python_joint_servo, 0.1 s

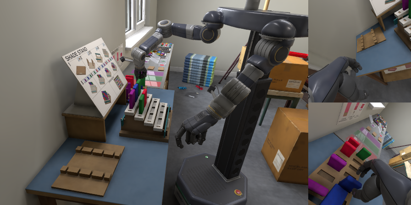R joints 50 87 -112 79 73 -95 147, 463 -394 122, 2 7 -100, -43 -90 -7, 40, tips 15 19 124, 24 74 125, 6 74 125, -10 40 66, -21 39 60. L joints -6 36 44 100 4 -101 -48, 503 328 182, 0 0 -100, -98 21 0, 58, tips 15 -10 124, 24 -84 126, 7 -83 126, -10 -40 66, -21 -39 60. Torso joints 622. Base. Camera 860 795 644, -35 -81 -47, -92 38 5
right.servo_j([0.875, 1.513, -1.956, 1.378, 1.275, -1.664, 2.573])
right.gripper.move(0.040)
right.move_thumb(0.015, 0.019, 0.124)
right.move_index(0.024, 0.074, 0.125)
right.move_middle(0.006, 0.074, 0.125)
right.move_ring(-0.010, 0.040, 0.066)
right.move_little(-0.021, 0.039, 0.060)
left.servo_j([-0.104, 0.622, 0.764, 1.739, 0.062, -1.764, -0.836])
left.gripper.move(0.058)
left.move_thumb(0.015, -0.010, 0.124)
left.move_index(0.024, -0.084, 0.126)
left.move_middle(0.007, -0.083, 0.126)
left.move_ring(-0.010, -0.040, 0.066)
left.move_little(-0.021, -0.039, 0.060)
torso.move(0.622)
base.move(0.000, 0.000, 0.000)

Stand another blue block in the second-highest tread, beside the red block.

right.servo_j([0.873, 1.498, -1.963, 1.369, 1.264, -1.655, 2.574])
right.gripper.move(0.032)
right.move_thumb(0.015, 0.025, 0.124)
right.move_index(0.024, 0.068, 0.125)
right.move_middle(0.006, 0.069, 0.125)
left.move_thumb(0.015, -0.011, 0.124)
left.move_middle(0.007, -0.083, 0.125)
left.move_little(-0.021, -0.038, 0.060)
